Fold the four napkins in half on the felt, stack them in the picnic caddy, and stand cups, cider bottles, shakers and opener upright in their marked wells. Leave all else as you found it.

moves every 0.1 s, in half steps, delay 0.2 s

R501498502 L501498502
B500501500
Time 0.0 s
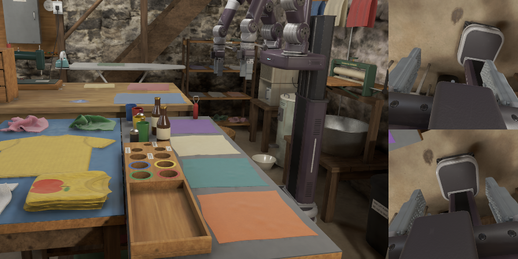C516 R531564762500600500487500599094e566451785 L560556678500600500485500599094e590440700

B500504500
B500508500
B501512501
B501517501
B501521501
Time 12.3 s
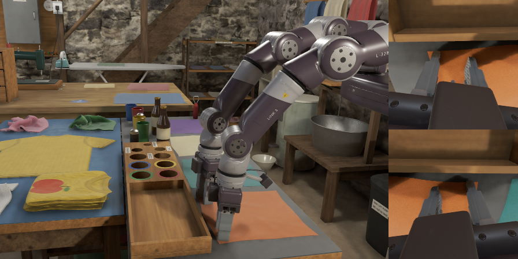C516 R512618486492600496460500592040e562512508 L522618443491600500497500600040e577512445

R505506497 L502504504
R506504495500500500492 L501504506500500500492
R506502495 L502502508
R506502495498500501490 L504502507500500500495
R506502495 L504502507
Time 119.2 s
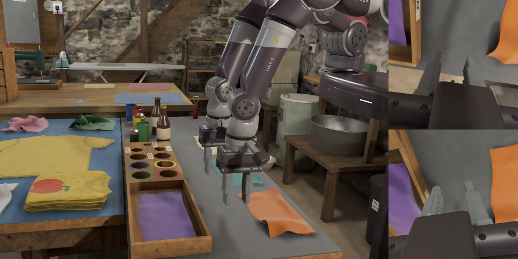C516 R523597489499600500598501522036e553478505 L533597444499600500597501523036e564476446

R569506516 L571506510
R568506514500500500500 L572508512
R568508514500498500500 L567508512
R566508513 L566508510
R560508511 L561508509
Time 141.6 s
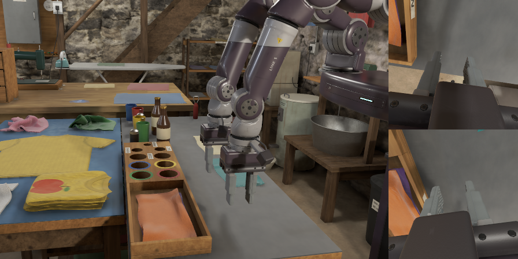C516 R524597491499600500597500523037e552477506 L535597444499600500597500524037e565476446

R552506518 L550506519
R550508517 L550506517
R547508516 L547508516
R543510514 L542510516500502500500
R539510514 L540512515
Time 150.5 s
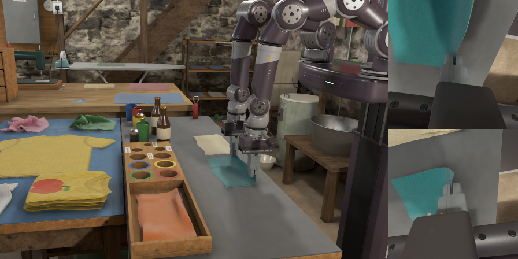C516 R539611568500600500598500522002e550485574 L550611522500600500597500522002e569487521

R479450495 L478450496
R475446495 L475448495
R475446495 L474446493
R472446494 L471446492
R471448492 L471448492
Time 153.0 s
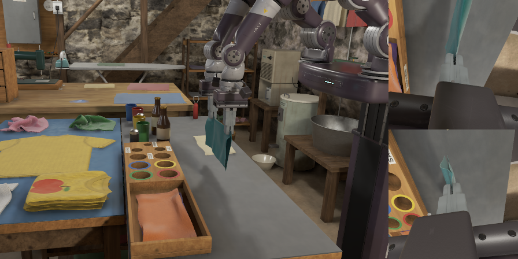C516 R518577563500600500598500522002e555463580 L529577517500600500597500522002e573465517

hold
hold
hold
hold
hold
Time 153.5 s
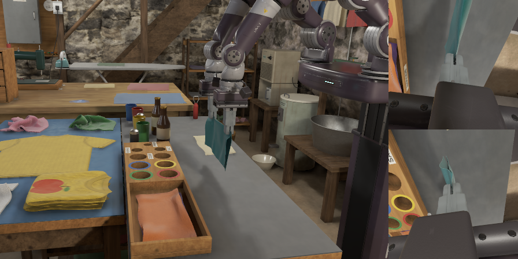C516 R518577563500600500598500522002e555463580 L529577517500600500597500522002e573465517

B500501500
B502508500
B505519500
B507531500
B509541500
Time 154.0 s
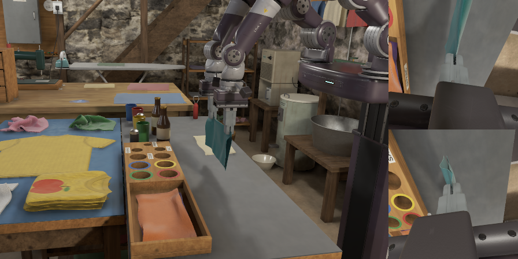C516 R518577561500600499598500522002e555463577 L529576514500600500597500522002e573465513

B512550500
B514557500
B514560500
B514561500
B514561500
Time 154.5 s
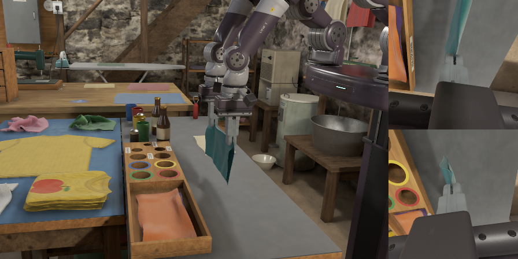C516 R518577530500600500598500522002e555463548 L529577484500600500597500522002e573465485

B514559500
B513553501
B511546501
B508536500
B506526500
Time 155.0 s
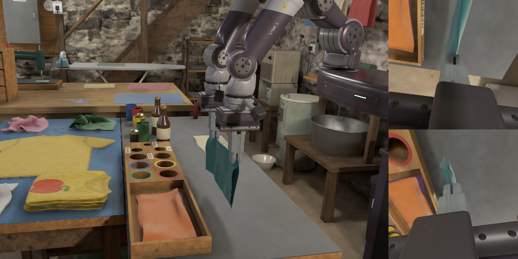C516 R518577498500600501597500522002e555463516 L529577451500600501597500522002e573465453

B503515500
hold
hold
hold
hold
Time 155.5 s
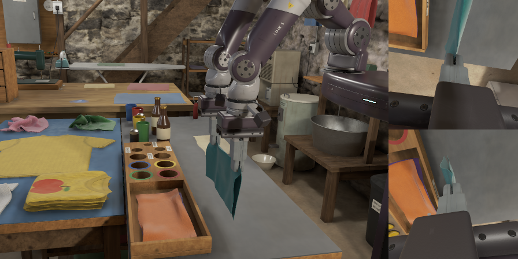C516 R518577492500600500597500522002e555463509 L529577445500600500597500522002e573465446

hold
hold
hold
hold
hold
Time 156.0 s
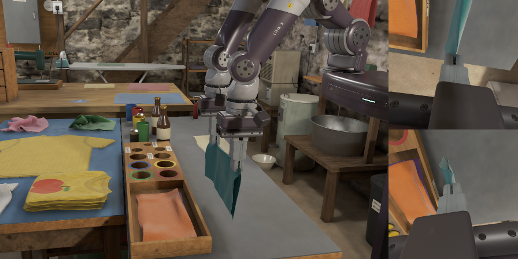C516 R518577491500600500597500522002e555463509 L529577445500600501597500522002e573465446

hold
hold
R488498495500500504500 L488498495500500504500
R473498492497500508500 L473498492499500507500
R465498489496500509500 L465498489498500510500
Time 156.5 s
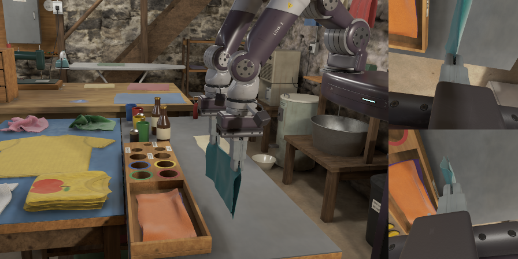C516 R517577491499600500598501522002e555463508 L528577444499600500597501522002e573466445

R463498490497500511500 L462498488497500511500
R462500488499500512500 L460498489497498511500
R460498487498500513500 L460498487498498513500
R454498486496500513500 L454498486497500515500
R451498485497498515500 L452500487497500515500
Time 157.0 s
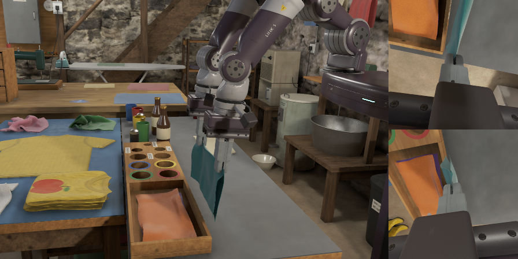C516 R506577488490599498597510522002e553467508 L517577441490599498597510523002e570469444

R448498487497498515500 L447500485497500515500
R445500486497500515500 L444500484495500516500
R442500485496500518500 L443498487495500516500
R444500484496500518500 L443498487495502516500
R446500488497500515500 L445500486497502515500
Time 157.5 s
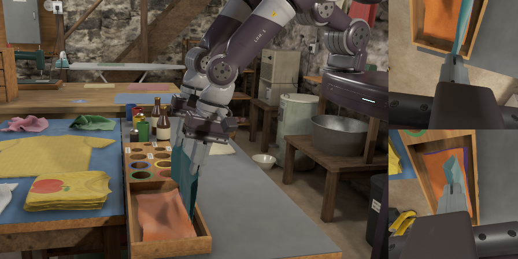C516 R490577483476597494594524522002e550473507 L501577437476597495594524522002e567475443

R446502488496500513500 L446504488497500515500
R448504487496500513500 L449504488496500513500
R451508489498500513500 L451506489498500513500
R454508490497500511500 L454508490499500512500
R459508490497500511500 L459510490498500510500
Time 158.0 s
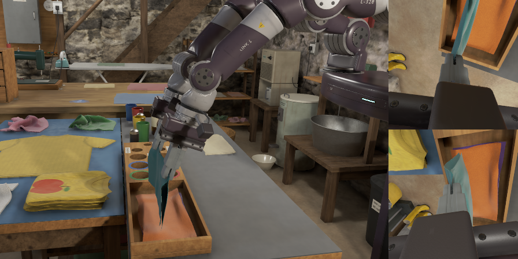C516 R476579480465593492591536521002e547483507 L486579433465593492591536521002e563484442

R464510492498500510500 L461508491497500511500
R467510493498500510500 L467508493497500511500
R469508493497500508500 L469508493497500508500
R475508495499500507500 L473508496499500507500
R488512499 L488512499
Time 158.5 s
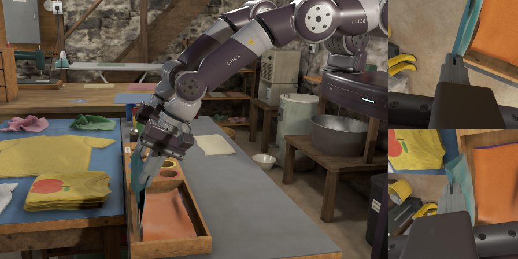C516 R465582477458590490588544520002e544494507 L475582430458590490588544520002e561495441

R503516501499500503500 L504516500
R513518502 L513518502
R518518504500500500500 L518518504
R521518505501500497500 L521518505499500498500
R522518504 L521518505500500496500
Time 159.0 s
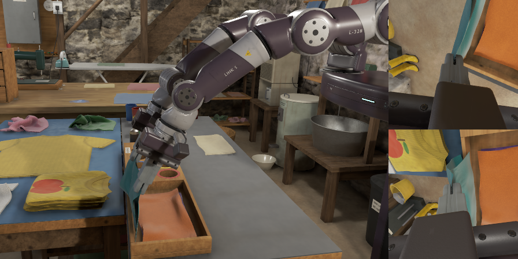C516 R464587477456589490587545520002e544498506 L475587431456589490587545520002e560499441

R525518505500500496500 L525520505502500495500
R529520508502500495500 L531520507
R531522508502500495500 L531520507500500496500
R533522507 L533522507502500495500
R531524507500500496500 L531524508502500495500
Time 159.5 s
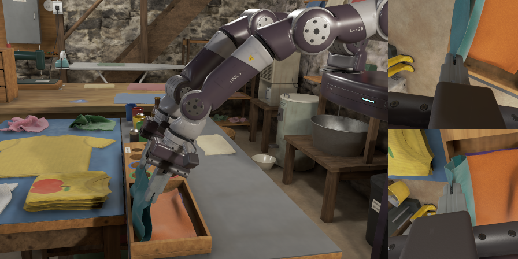C516 R471593479460591491589541521002e544497506 L482593432460591490589541520002e561499442

R531524507502500495500 L532526506
R533528507502500495500 L531526507500500496500
R533526507 L531526508
R531524508501500497500 L531524508501500497500
R529524508500500496500 L531524507503500496500
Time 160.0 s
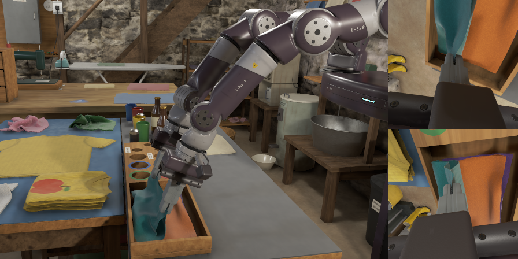C516 R479600480463593491590538521002e545497505 L490601434463593491590538521002e562499442

R528522506500500496500 L528522506503500496500
R529522508 L528522506501500497500
R526518507501500497500 L526518507501500497500
R525516505 L524516508
R523516506499500498500 L523516506501500497500
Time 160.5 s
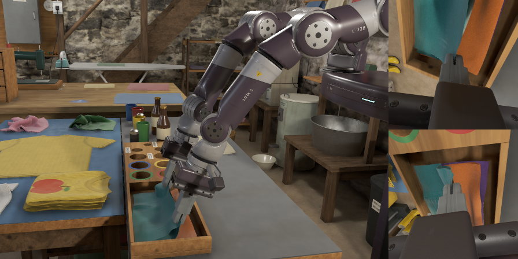C516 R486607482467594492591534521002e545499505 L497607435466594493591535521002e562501443

R521514505499500498500 L521514505
R521512505 L521514505
R520512503501500497500 L520512503501500497500
R513506502 L513506502
hold
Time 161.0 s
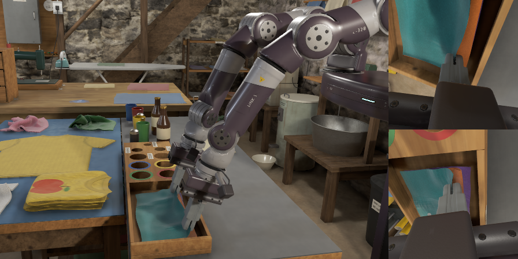C516 R491612483468595492592533521002e546500505 L502612437468595493592533521002e563502443

R503498501
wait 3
R504498500
R504496500
hold
hold
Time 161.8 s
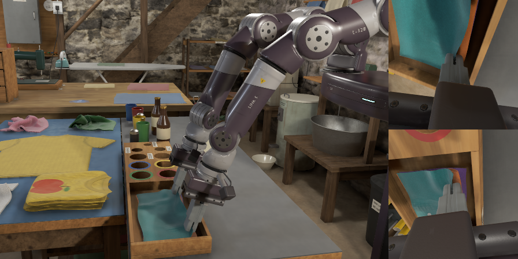C516 R492612483469595492592532521002e546500505 L502612437468595493592532521002e563502443

hold
R505496502498500501510 L504494500500500500510
R505492502498500501514 L505492502500500500514
R507490501 L505492502
R508488503 L507488501
R508478503500500496500 L510476502504502498500
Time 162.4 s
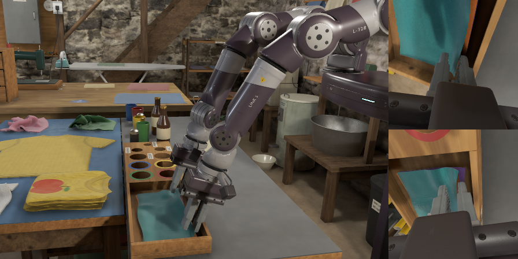C516 R492611484469595491592533521016e546498505 L503611437468595494592532522016e563501443

R511466503497498490503 L511466503506502495503
R515464503498498488500 L513464504506500490500
R520466503500500487505 L521468505504500487505
R531470507503500485500 L531468507502500483500
R539470509507500483507 L540470508503500480507
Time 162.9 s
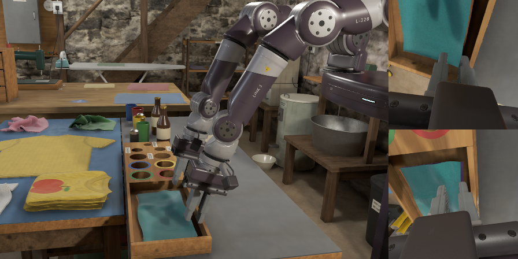C516 R495604484476596490594526522024e546490506 L505604438473596497594527522024e563492442

R549472512509500479500 L549472511502500478500
R559474514509500479506 L558474512501500477506
R564480514509500479500 L564480514501500477500
R562488515509500479500 L564488514501500479500
R540494511 L541494510500500487500
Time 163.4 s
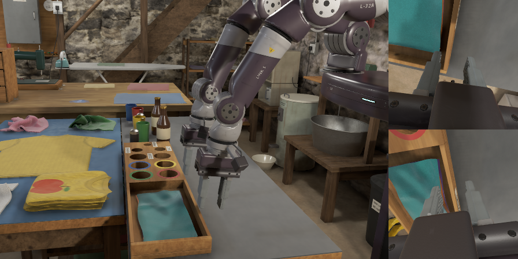C516 R507597487492600496597508523037e548481506 L518597440492600500597508522037e565483443

R515498503
hold
hold
hold
hold
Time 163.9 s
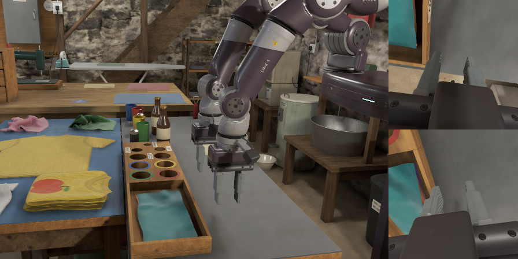C516 R514596488500600499597501523037e549480505 L524596442500600500597500522037e565482444

R530498509 L531498507500498500500
R556498516502502499500 L558498515
R566498518 L564498518
R566500518500500500500 L564500518500498500500
R560504516 L561504518
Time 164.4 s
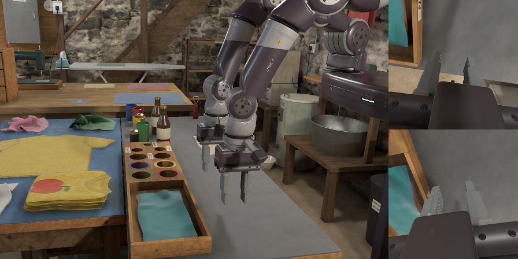C516 R521596491500600500598500522037e551476505 L532596444500600500597500523037e568478446

R556506516 L558506515
R551508516 L553508515
R551510516 L551510516
R549510515 L547510516500502500500
R543510514 L543510514
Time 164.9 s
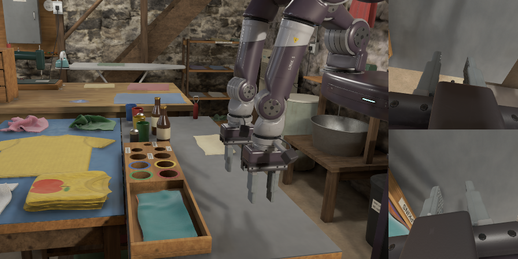C516 R537598495500600500597500522037e554473504 L547598449500600500597500524037e571475449

R540512513 L540512513500502500500
R536512513 L535512511
R522508507 L523508506
hold
hold
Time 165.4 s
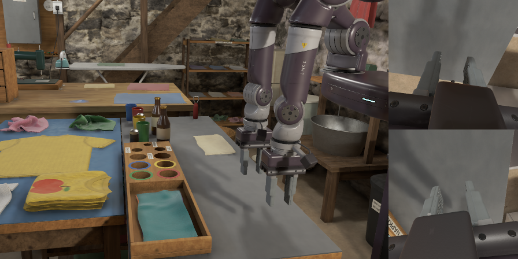C516 R547601499500600500597500522037e555475502 L558602452500600500597500523037e573476452

hold
R503498501
hold
B500496500
B499489500
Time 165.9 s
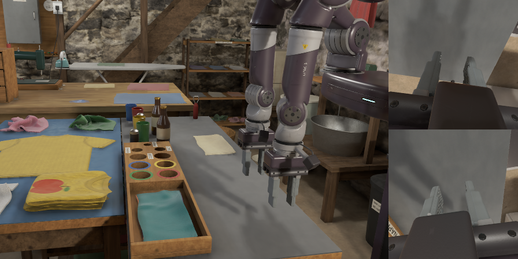C516 R548602499500600500597500522037e555475502 L558602452500600500597500523037e572476452

B498482500
L502498508 B497474500
B496467500
B495461500
B495454500
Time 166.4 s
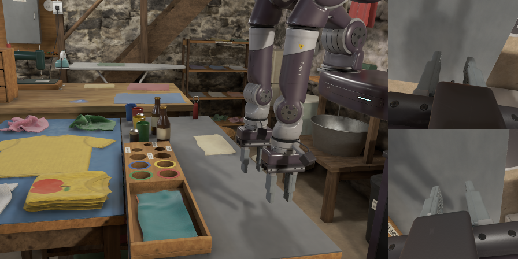C516 R547602507500600500597500522037e553475514 L557602461500600500597500523037e571476463

B494448500
B494444500
B493440500
B493436500
B493434500
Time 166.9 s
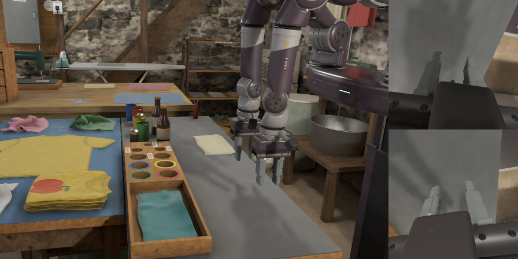C516 R544602535500600500597500522037e550475543 L554602489500600500597500523037e568476492

B492431500
B492431500
B492430500
B492430500
B492432500
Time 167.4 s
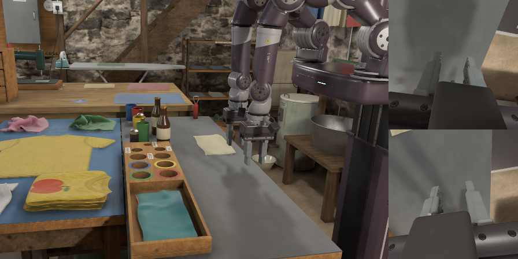C516 R540602573500600500597500522037e546475581 L550602526500600500597500523037e564476530

B493434500
B493437500
B493441500
B494445500
B495450500
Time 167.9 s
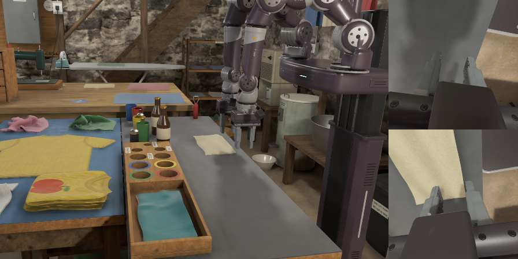C516 R535602610500600500597500522037e542475616 L546602563500600499597500523037e560476566

B495457500
B495462500
B496469500
B498476500
B499483500
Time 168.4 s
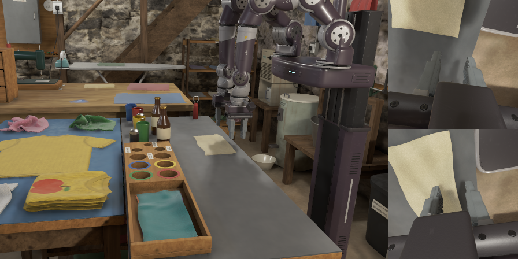C516 R533602634500600500597500522037e539475639 L543602588500600499597500523037e557476589

B499491500
hold
hold
R504510498 L504510498
R502522504 L502522504
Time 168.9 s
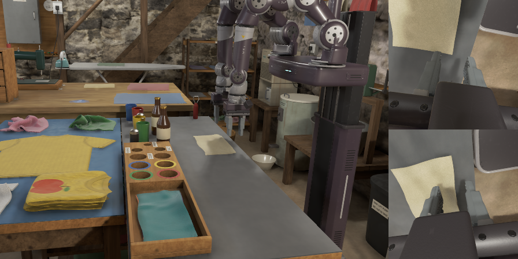C516 R532602640500600500597500522037e539475644 L542602594500600499597500523037e557476593

R501530506 L503530505
R501534506 L503532505
R502530504 L502530504
R504524503e495516498 L503524501e500526500
R503514501 L504514500
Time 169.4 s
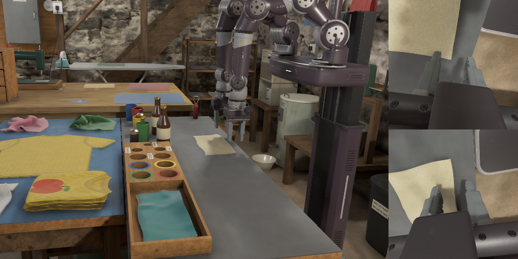C516 R532609641500600500597500522037e536483643 L543609595500600500597500523037e555484594

L503502501
R503498501
hold
hold
hold
